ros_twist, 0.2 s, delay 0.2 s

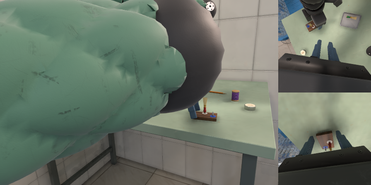R 811 426 22, 21 -16 -97, 56 83 -1, 68. L 878 545 188, -27 -30 -91, -27 94 -23, 21. Camera 511 -197 294, 15 95 -27, 98 -17 -6

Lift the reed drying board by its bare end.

right_twist: {linear: {x: 0.000, y: -0.001, z: 0.000}, angular: {x: 0.02, y: -0.01, z: 0.00}}
right_gripper: {position: 0.068}
left_twist: {linear: {x: 0.000, y: 0.000, z: 0.000}, angular: {x: 0.00, y: 0.00, z: 0.00}}
left_gripper: {position: 0.021}
